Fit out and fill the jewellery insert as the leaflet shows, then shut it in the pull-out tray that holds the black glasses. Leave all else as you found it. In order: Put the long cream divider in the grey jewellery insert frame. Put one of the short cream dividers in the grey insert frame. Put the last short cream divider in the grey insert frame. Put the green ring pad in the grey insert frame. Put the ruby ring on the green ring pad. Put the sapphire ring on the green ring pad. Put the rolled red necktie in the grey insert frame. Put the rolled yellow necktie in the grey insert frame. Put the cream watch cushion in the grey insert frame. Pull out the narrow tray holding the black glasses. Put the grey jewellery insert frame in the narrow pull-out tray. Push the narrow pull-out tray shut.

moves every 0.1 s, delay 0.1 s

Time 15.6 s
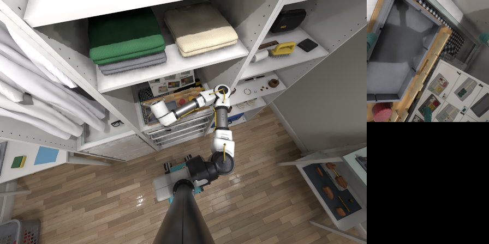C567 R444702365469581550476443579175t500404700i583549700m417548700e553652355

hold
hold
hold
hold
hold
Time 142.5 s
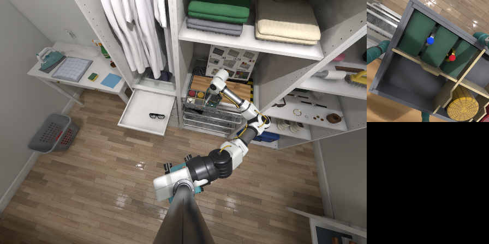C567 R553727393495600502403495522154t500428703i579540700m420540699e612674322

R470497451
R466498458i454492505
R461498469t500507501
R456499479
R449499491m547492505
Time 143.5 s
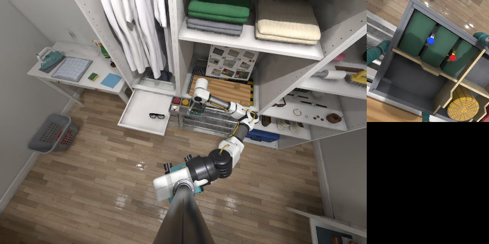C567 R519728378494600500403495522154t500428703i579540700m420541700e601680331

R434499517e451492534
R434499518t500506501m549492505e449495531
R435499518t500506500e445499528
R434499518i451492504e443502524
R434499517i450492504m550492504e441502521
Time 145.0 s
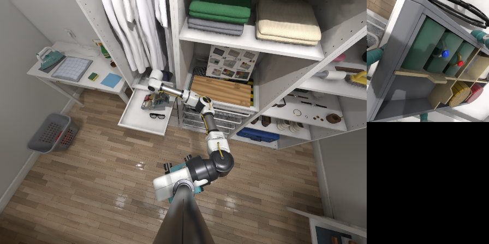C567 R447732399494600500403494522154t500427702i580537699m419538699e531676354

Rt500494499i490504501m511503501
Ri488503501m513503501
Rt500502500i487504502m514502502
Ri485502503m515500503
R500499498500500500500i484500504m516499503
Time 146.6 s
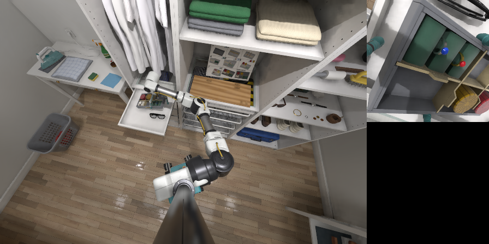C567 R442739401496600500402496521165t500415700i580544698m420544698e523677352

R497513500i468493506m531494505
R497513500501500499500i467493506m532493505
R497513500501500498500i466493505m533493505
R497513500i465493505m535493505
R497513500i464493505m536493505
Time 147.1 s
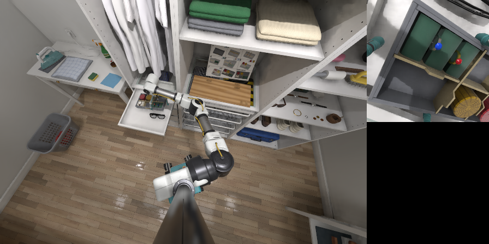C567 R441745402498600500402498521165t500415700i580543698m420544698e520679351

R497514500501500499500i462493505m537492505
R497511500501500499500i461493505m538492505
Ri460493505m539492505
Ri459492505m541492505
Ri458492505m542491505
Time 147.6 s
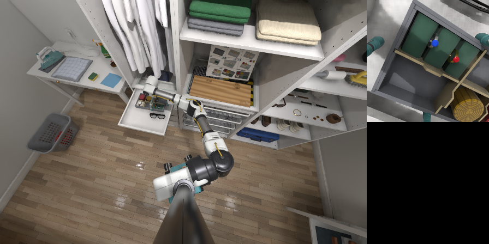C567 R440750402499600500402499521164t500415700i579543698m420544698e517680350

Ri456492505m543491505
Ri455492505m544491505
Ri454492504m545491505
R500499499i453492504m546490504
R500501499i452492504m547490504
R500504499501501499500m548490505
R500505499i451492504m549490505
R499505499i450492505m550490505
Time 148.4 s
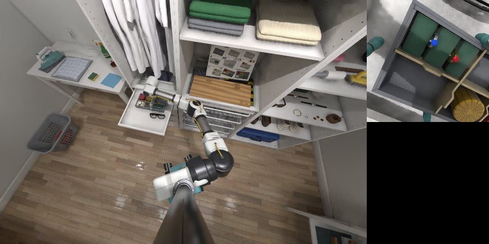C567 R441751402500600500402500521164t500415700i579543698m421544698e517681350

R499505499i449492504
R499504498i448493504m551490504
hold
Ri447493504m551491504
hold
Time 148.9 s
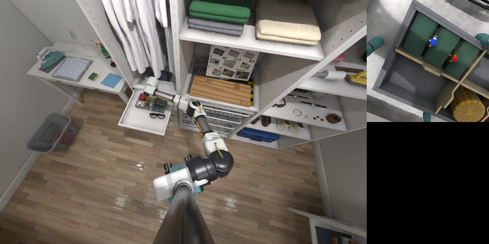C567 R440752403499600500402499521164t500415700i579543698m421544698e516682350

R499499499500500500500i447494504m552491504
R499499499500500499500m552492504
hold
R499499498i446495504
hold
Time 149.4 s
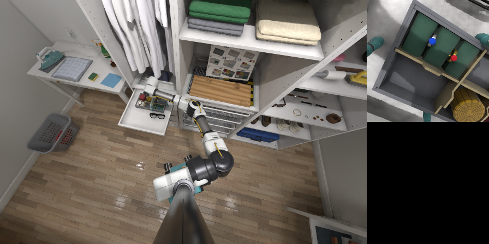C567 R440752403499600500402499521164t500415700i579544698m421544698e516682350

Rm552493504
R499499498501501499500t500496500i449497505m550495506
Rt500490500i454501508m544499508
Rt500486498i461506508m538503508
Rt500487497i466506507m534503507
Ri467505505m532502506
Ri468502505m530500505
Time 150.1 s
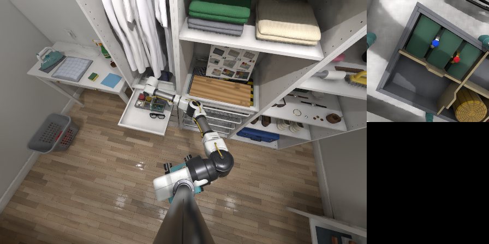C567 R440752403499600500402499522175t500401698i580551700m420551700e516682350

Ri470501505m529498505
Ri472500504m527498505
Ri473500504m525497505
Ri475500505m524497505
Ri477499504m522497504
Ri479499504m520497504
Ri480499504m518497504
Ri482499504m517496504
Ri484498504m515496504
Ri485498504m514496504
Ri487498503m512496503
Ri489498503m511497503
Ri490498503m509497503
Ri492498502m508497502
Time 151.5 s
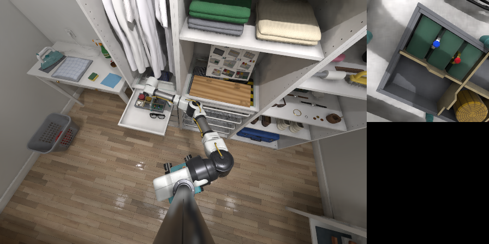C567 R440752402499600500402499522175t500397697i581551698m419551698e516682350

Ri493498502m506497502
Ri495498502m505498502
Ri496499501m503498501
Ri498499501m502498501
Ri499499501m501498501
Ri500499500m500499500
Ri501499500m499499500
Ri502500499m498500499
Ri503500499m496501498
Ri504501498m495502498
Ri504501499
Ri503501499
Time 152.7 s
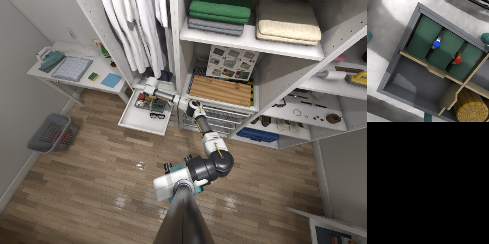C567 R440752402500600500402500522175t500397697i585550697m414550697e517682349

hold
Rm499500500
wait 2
R500485498
R500471498
R499452497
R499444492501502500500t500505503i498499502m503499502
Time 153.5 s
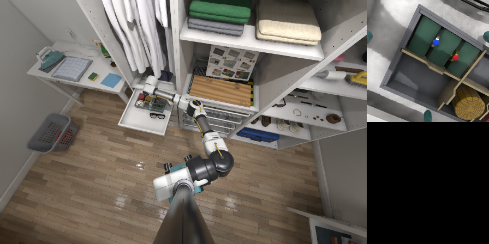C567 R440749402500600500402500522175t500397697i588551696m411551696e517680350

R496449479503506502500t500511503i493496503m508496503
R494462462505510504500t500515502i490494503m511494503
R491478444507515506500t500512501i490494502m510494502e529516502
R490490433508518507500t500511500i491495501m509495501
R488498425509520508500t500512500i490494500m510494500e525523497
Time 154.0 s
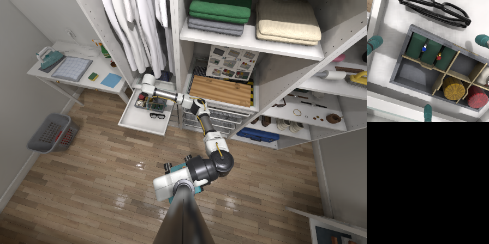C567 R438732391496600507406494533163t500414700i577545700m423545700e523678352

R487501422509521509500t500511500i490494500m510494500e519518497
R486502421509521509500t500511500i491494500m509495500e512509499
R486503420509521509500t500511500i490494500m510494500e503503499
R486503420509521509500t500511500i490494500m510494500e494495501
R486503420509522509500t500511500i490494500m510494500e483490501
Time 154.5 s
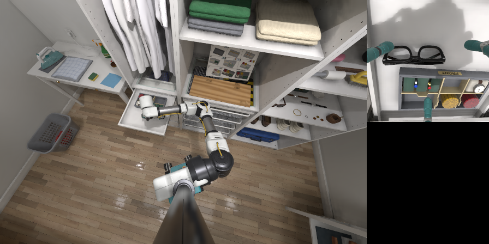C567 R433732363488597523420477555126t500433700i561535700m439535700e530685352

R486503421509522510500t500511500i490494500m510494500e473481501
R485503421509522510500t500511500i490494500m510494500e461472500
R486504423509521509500t500511500i490494500m510494500e451465497
R487507426509520508500t500511500i490494500m510494500e442461492
R489514436508518507500t500505500i490494500m510494500e442463488
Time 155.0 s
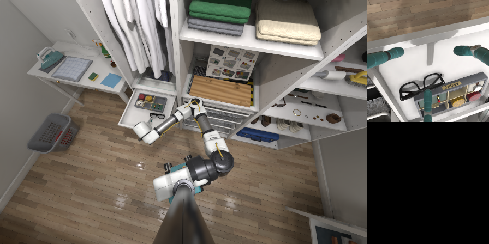C567 R427734334485591539443460571089t500451700i546526700m455526700e518677352

R491523448507515506500t500505500i496498500m504498500e449471486
R494535464504511505500t500504500i496498500m504498500e463490486
R496545478503507503500t500506499i493496499m507496499e477508488
R499553489t500517496i478487495m522487495e489522490
R500555496t500502500i497499500m503498500e497528492
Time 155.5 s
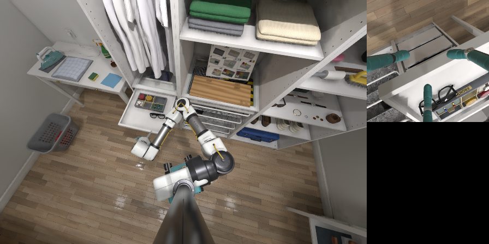C567 R425745318486586549458450576066t500460699i534520699m466520699e500668347

R500542498t500495501i506503501m494504501e500521495
hold
R500509499
Ri501501500
hold
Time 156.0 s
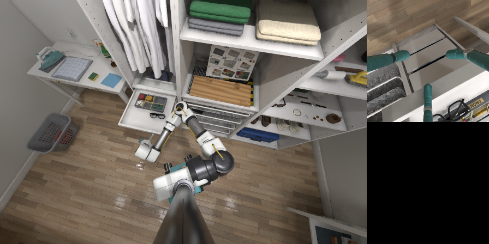C567 R425758318486586549459450576069t500459699i536520699m464521699e498676344

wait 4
R500500499
hold
hold
R501500505
R502499511
R503499518501501501500
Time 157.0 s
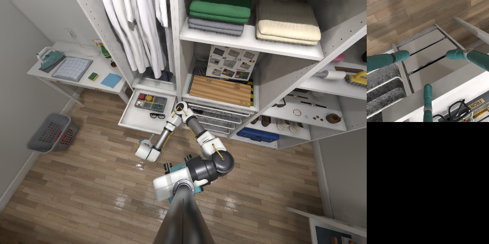C567 R425758318486586549459450576069t500459699i536520699m464521699e499676344

R505499524
R507500533502502501500
R509501545503503501500e525491513
R511502556504504502500m494505501e530488515
R513502563505505502500m493506501
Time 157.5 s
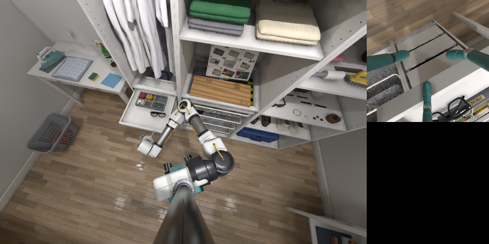C567 R427758328486585551461448576065t500459699i536520699m469517698e505674348

R514502566505505503500m492507502
R515501568506505503500m492507502e536492513
R515501569506505503500m491507502e533491511
R515501569506505502500m490506501e532491510
R515500569506504502500m490506501e529493508
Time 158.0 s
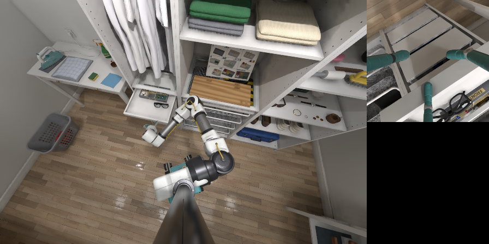C567 R432759353487581557468442575067t500459699i536520699m468519699e517671353

R515500569506505502500m490506501e528494507
R515500569506505502500m490506501e524497505
R515500569506505503500m489506501e521498504
R515500569506505503500m489506501e519499503
R515500568506504502500e518499503
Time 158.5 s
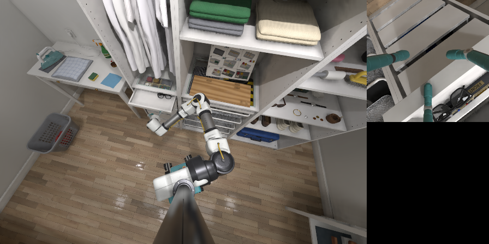C567 R437759380489576564474436572068t500459699i536520699m465520700e526669355

R515500568506504502500m490506501e515500502
R515500566506504502500e512503501
R514499560506504502500e508501501
R511499551505504502500m492505500
R509499540504503502500m494505500
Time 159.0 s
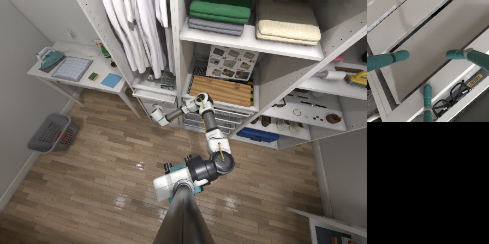C567 R442760405491571570480430569071t500459699i536520699m462522700e531669356

R507498530503502501500m495504500
R505499520m495505500
Rm495506501
Rm495506501
Rm496506501
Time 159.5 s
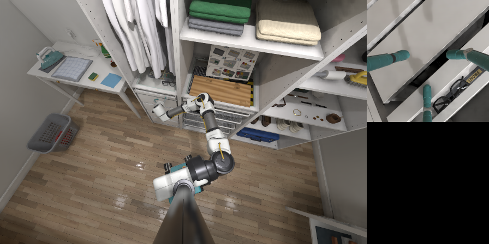C567 R445759417492569572483428567070t500459699i536520699m462520699e532669356

hold
hold
R499498499m498503500
Rm499501500
Rm500501500
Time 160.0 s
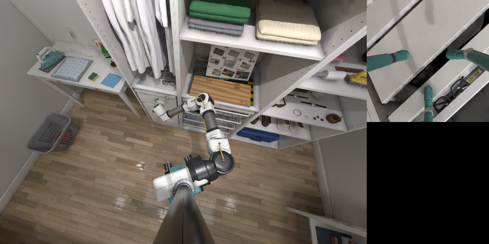C567 R445759417492568573483427567072t500459699i536520699m461524700e532669356

R499499500m501500500
R500499502501500500500m502499500
R501499504
R501499506m502499500
R501499506m501499500
R501499507m501500500
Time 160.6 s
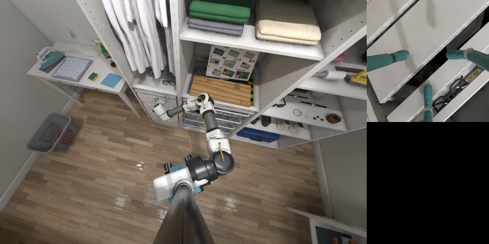C567 R445759419492568573483427566070t500459699i536520699m464521699e532670356

R501499507
R502499507
R501500506
R501500505500500500500m496505501
R499499500m495507502
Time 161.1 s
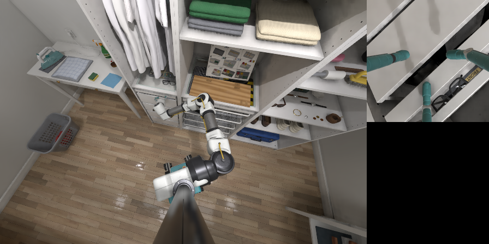C567 R446759421493568573483427566065t500459699i536520699m468516698e532670356

R500500499m494509502
Rm493510502
Rm493510502
Rm492510502
hold
Rm491510501
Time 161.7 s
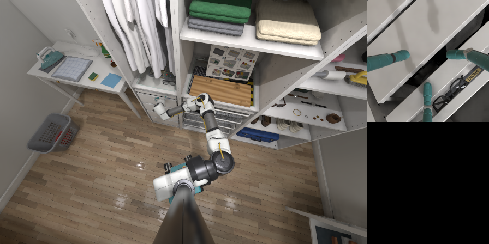C567 R445759420492568573484427566067t500459699i536520699m467518699e532670356

R499497493
R496494479m491510501
R493487462t500494500i505503500m486513501e499494501
R492479448t500489500i510506500m483512499e499492501
R491471440t500485500i514508500m490503499e498486502
R491465436t500485500i513508500m494500499e498485502
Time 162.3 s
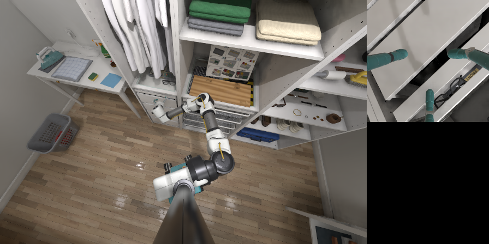C567 R444757413492568573484427566082t500456699i538522699m455530701e532669356

R494469447m499497500e495489501
R496480465t500496500e498492501
hold
hold
hold
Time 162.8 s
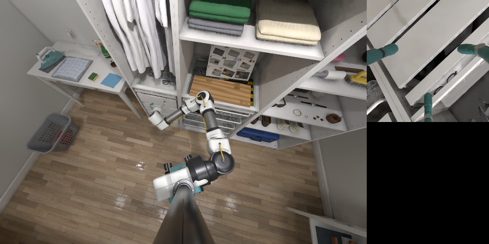C567 R442747394492568573483427566110t500439700i553531699m447531700e531665356

hold
hold
hold
hold
hold
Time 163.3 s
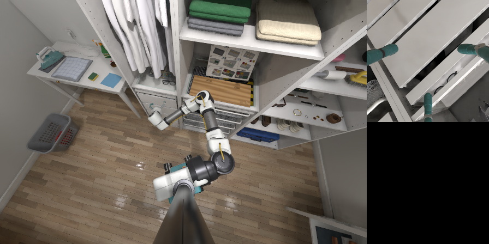C567 R442747393492568573483427566110t500439700i553531699m447531700e531664356

hold
hold
hold
hold
hold
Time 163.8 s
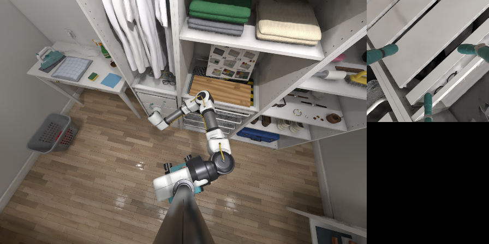C567 R442747393492568573483427566110t500439700i553531699m447531700e531664356

done
